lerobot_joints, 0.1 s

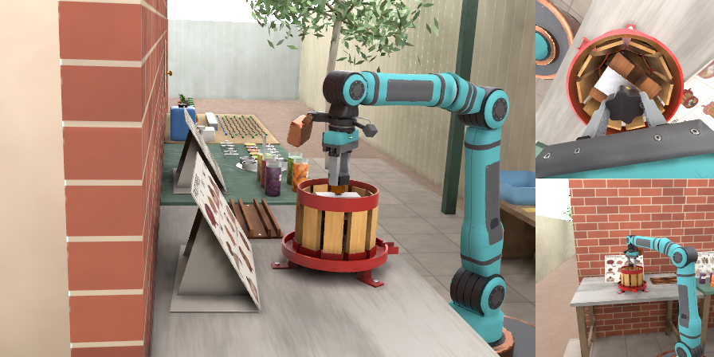R joints -23 3 84 0 92 66, 642 243 233, 0 0 -100, 69 73 0, 50. Camera 1168 1720 594, -22 -95 -23, -98 22 4
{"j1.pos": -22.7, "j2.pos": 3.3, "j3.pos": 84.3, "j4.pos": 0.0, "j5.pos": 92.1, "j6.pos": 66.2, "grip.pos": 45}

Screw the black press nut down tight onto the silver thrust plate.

{"j1.pos": -22.7, "j2.pos": 3.3, "j3.pos": 84.3, "j4.pos": -0.1, "j5.pos": 92.1, "j6.pos": 101.7, "grip.pos": 36}
